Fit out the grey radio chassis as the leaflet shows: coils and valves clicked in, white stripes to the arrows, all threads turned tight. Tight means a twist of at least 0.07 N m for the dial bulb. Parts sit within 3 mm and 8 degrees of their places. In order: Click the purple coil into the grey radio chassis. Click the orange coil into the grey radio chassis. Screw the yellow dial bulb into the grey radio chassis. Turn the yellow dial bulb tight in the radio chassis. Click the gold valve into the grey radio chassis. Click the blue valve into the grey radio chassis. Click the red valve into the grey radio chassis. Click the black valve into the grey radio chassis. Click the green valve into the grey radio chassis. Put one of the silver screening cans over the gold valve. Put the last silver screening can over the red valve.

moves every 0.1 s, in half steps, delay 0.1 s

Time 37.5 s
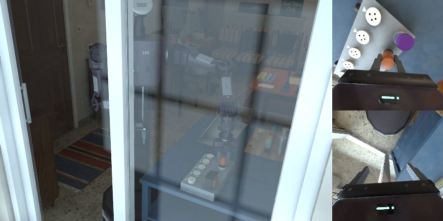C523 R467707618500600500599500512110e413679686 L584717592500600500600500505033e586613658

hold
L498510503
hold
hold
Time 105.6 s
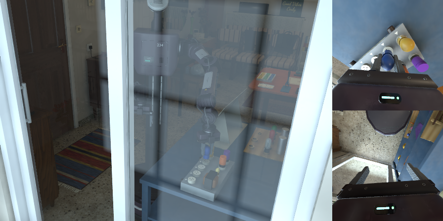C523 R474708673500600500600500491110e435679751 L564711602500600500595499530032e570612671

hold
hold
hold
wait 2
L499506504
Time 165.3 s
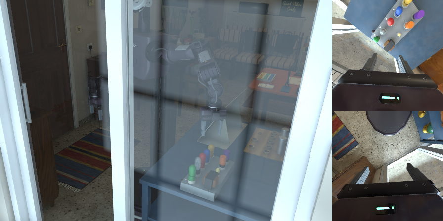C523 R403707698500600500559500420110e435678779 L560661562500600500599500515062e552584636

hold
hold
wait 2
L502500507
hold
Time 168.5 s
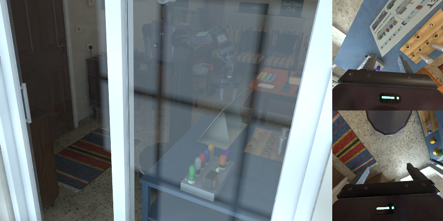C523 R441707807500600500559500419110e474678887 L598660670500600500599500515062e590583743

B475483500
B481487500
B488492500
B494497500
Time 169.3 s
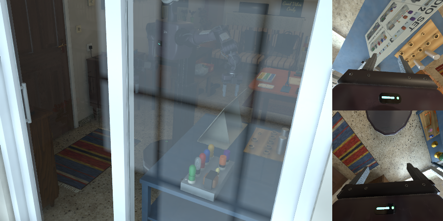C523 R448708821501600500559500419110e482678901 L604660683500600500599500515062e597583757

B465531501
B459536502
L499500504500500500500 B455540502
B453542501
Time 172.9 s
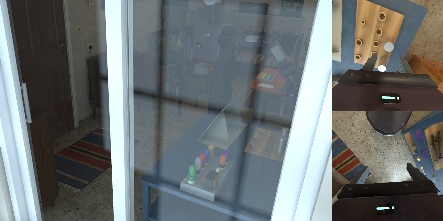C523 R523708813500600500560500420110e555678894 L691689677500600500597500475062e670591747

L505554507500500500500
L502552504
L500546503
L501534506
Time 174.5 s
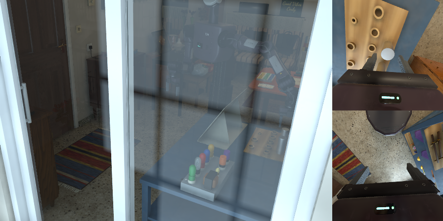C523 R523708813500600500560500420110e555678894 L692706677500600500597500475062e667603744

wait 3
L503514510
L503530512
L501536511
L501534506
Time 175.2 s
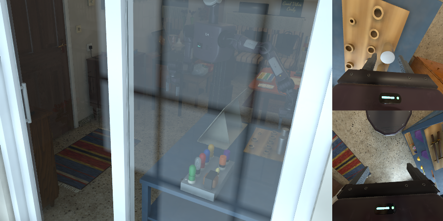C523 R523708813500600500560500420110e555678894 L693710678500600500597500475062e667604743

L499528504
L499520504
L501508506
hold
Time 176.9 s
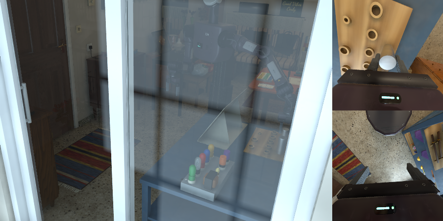C523 R523708813500600500560500420110e555678894 L693717678500600500597500475043e665610743

hold
L499476507
L499452507
L502432507
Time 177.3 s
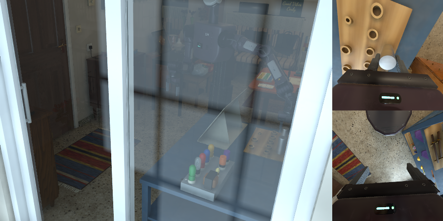C523 R523708813500600500560500420110e555678894 L693714678500600500597500474043e666608743

L500424510
L497420510
L496420515e518456519
L495416519500498500500e517452524
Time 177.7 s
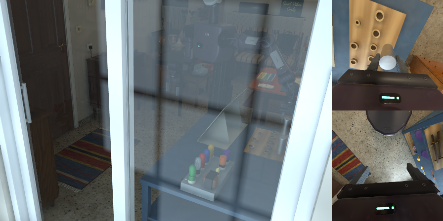C523 R523708813500600500560500420110e555678894 L692699679500600500597499475043e670595746

L493412525500494500500e515444527
L490408533502492501500e514438537
L486406534500492503500e511438537
L488418528502494501500
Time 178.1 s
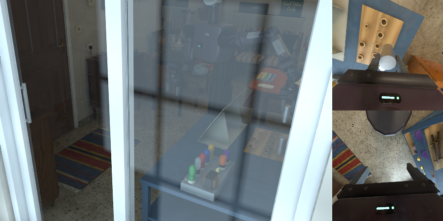C523 R523707813500600500560500420110e555678894 L691678684500600499598500479043e674581754

L492430519
L497438510
L499440507
L499438507
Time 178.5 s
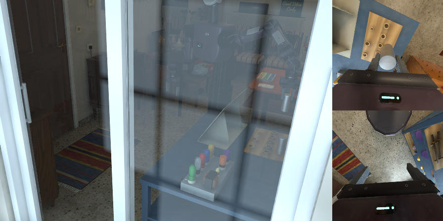C523 R523708813500600500560500420110e555678894 L689664687500600500598500481043e675572759

L498436506
L498438506
L499440504
L500448503
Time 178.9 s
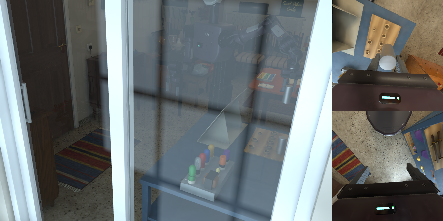C523 R523707813500600500560500420110e555678894 L689651688500600500598500481043e672566761

L500460503
L501478506
hold
hold
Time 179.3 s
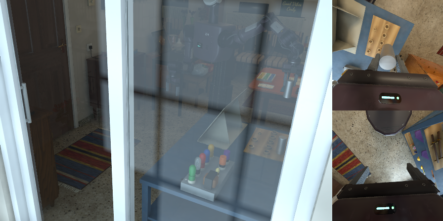C523 R523708813500600500560500420110e555678894 L689643688500600500598500481043e670562762

L500498503
hold
hold
B505496500
B513490499
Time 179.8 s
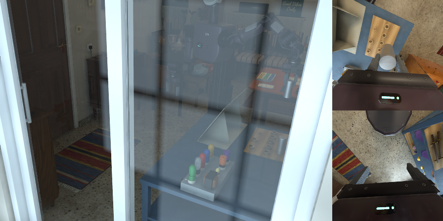C523 R523708813500600500560500420110e555678894 L689643688500600500598500481043e670562762

B523483497
B531476496
B539470495
B544465495
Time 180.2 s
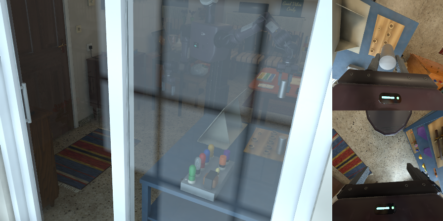C523 R512707814500600500559500419110e544678895 L678643687499600500598501480043e658562762

B548463494
B550461494
B551461494
B549462494
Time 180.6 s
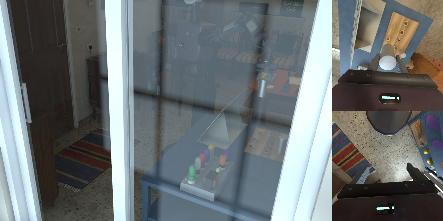C523 R484708816500600500558500418110e518678896 L647642687500600500598500478043e629562761

B546464494
B542467495
B536472496
B528478497
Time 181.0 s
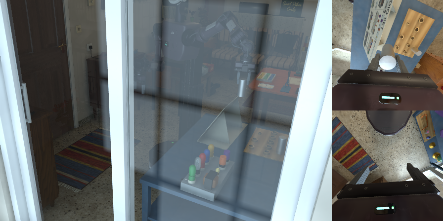C523 R457708818500600500557500417110e492678898 L617642686500600500597500477043e602562761

B519485498
B510492499
B505500499
B508508499
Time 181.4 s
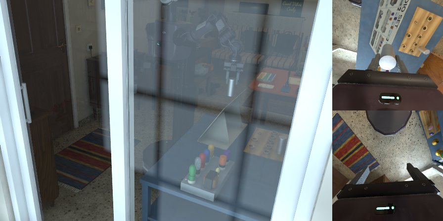C523 R445708820500600500556500417110e481678899 L604642687500600500597500476043e589562761

B517515498
B526522497
B534529495
B541534495
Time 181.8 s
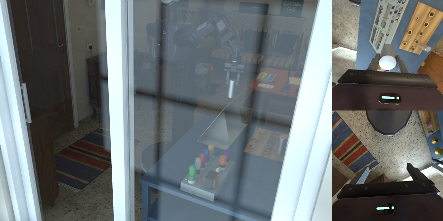C523 R444707813500600500555500417110e479678891 L603642679499600500597500475043e586562752

B545538494
B548540494
B549542494
B548541494
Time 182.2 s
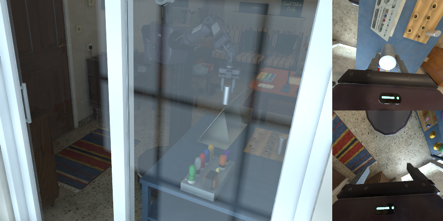C523 R435708789500600500554500416110e472678867 L591643652500600500596500474043e577562727

B546539494
B542536495
B537532495
B530525496
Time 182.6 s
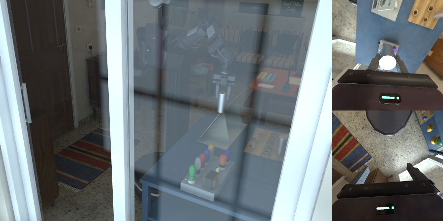C523 R426708764500600500552500415110e465678843 L580643625500600501596500472043e568562701

B522519497
B513512498
hold
hold
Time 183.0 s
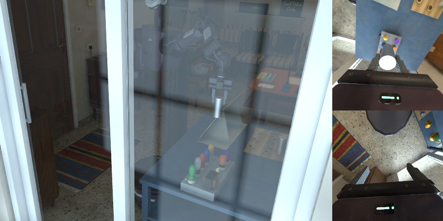C523 R422708753500600501552500414110e462678830 L574643611500600501596500471043e563562688

hold
hold
hold
hold
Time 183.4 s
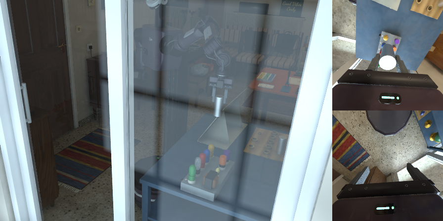C523 R422707753500600500552500414110e462678830 L575642612500600500596500471043e563562687

hold
hold
hold
hold
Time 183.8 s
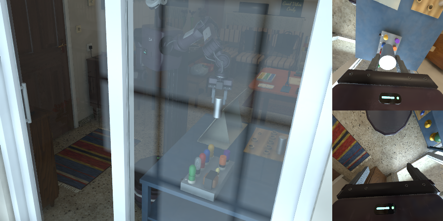C523 R421708752500600500552500414110e461678830 L574643611500600500596500471043e562562687

L499522504
L498548503
L497566510500502500500
L494576518
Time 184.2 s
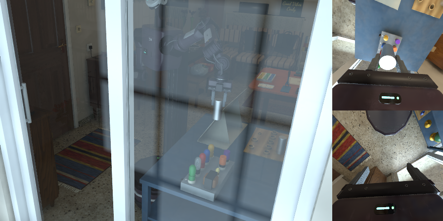C523 R421708753500600500552500414110e461678830 L574648612500600500596500471043e564564686

L491576521500504500500
L490572523
L493566515498502499500
L495562509
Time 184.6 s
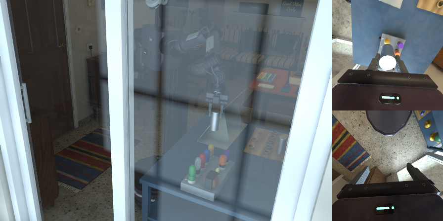C523 R422707753500600500552500414110e462678830 L572665615500600501595500469043e570571687

L499560507
L502558504
L502550504
L502538504
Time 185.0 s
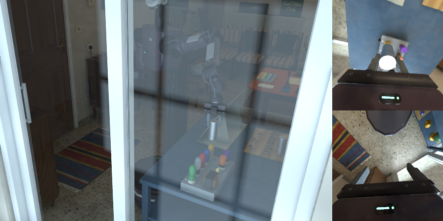C523 R421708752500600500552500414110e461678830 L572677616500600501595500468043e571577685

L500520503
hold
hold
L502498504
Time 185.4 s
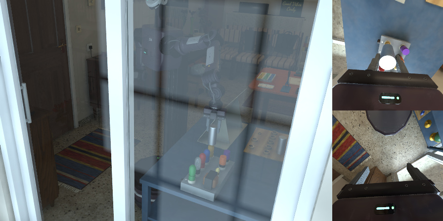C523 R422708752500600500552500414110e461678830 L572685616500600500595500468043e571579684

hold
hold
hold
hold
hold
L500498503
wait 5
L499510504
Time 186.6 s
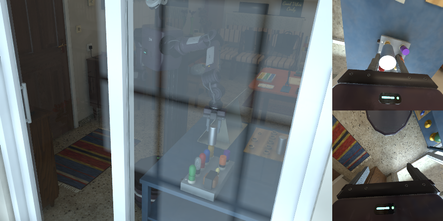C523 R422708752500600500552500414110e461678830 L572685616500600500595500468043e571579684

L499524504
L499538502
L499544502
L500542503
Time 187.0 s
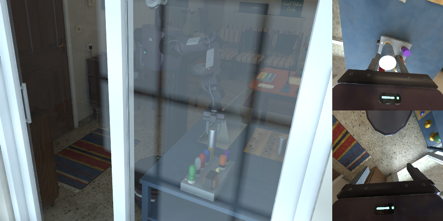C523 R422708753500600500552500414110e461678830 L572690616500600500595500468043e571582682

L502534504
L502518504
L500504503
hold
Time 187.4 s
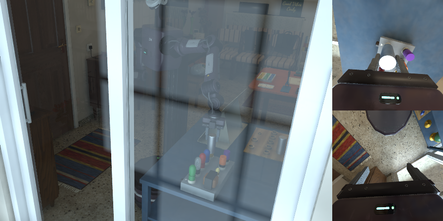C523 R422708752500600500552500414110e462678830 L572698616500600500595500468043e570586680

hold
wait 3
L502506504
L502514504
L500518503
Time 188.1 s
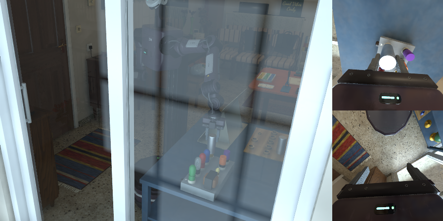C523 R422708753500600500552500414110e461678830 L572699616500600500595500468043e570586680

L500518503
L500516503
L500514503
L500514503
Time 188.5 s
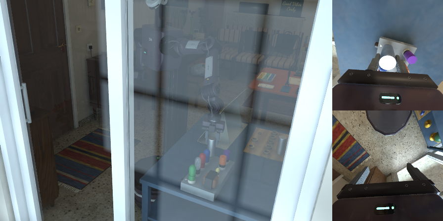C523 R422708752500600500552500414110e461678830 L572703616500600500595500468043e569588679

L500516503
L500516503
L500514503
hold
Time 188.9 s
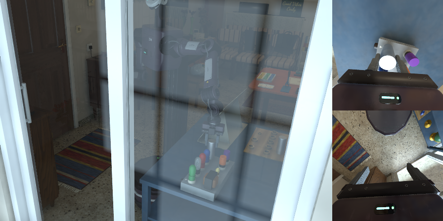C523 R422708753500600500552500414110e461678830 L572707616500600500595500468043e568590677

L499502504
hold
hold
L499502504500500500512
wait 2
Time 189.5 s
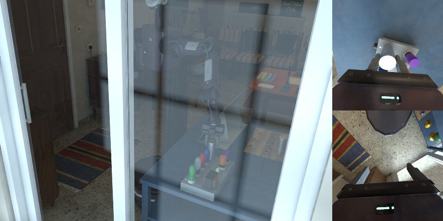C523 R422708753500600500552500414110e461678830 L572707616500600500595500468043e568591677

hold
hold
hold
hold
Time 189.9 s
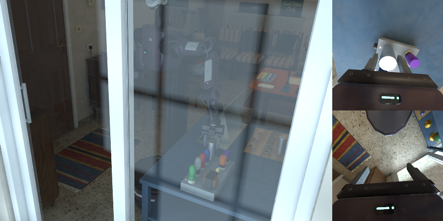C523 R422708752500600500552500414110e461678830 L572708616500600500595500468055e568591677

hold
hold
L500480500
L500458500
L502440501
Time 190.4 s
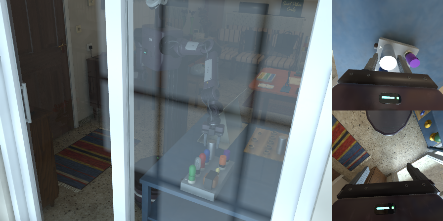C523 R422708752500600500552500414110e462678830 L571707616500600500595500468055e568590677

L500432503
L499428502
L500426500
L500428500
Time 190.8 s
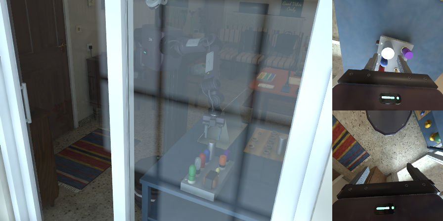C523 R422708753500600500552500414110e461678830 L571692615500600500595500468055e571583682

L500428500
L499428502502498501500
L499426502502498501507
L500428500
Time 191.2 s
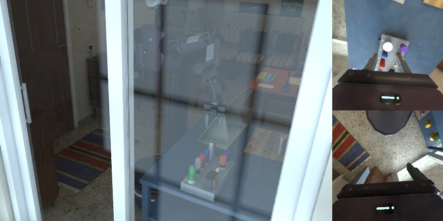C523 R422708752500600500552500414110e461678830 L571679615500600500595500469055e571576685

L500432500
L499446502
L502462501
L500480503
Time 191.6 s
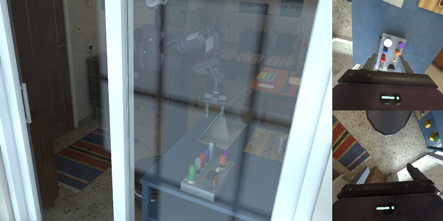C523 R422708753500600500552500414110e461678830 L571662614500600500595500469062e570571687

hold
hold
hold
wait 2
B498499500
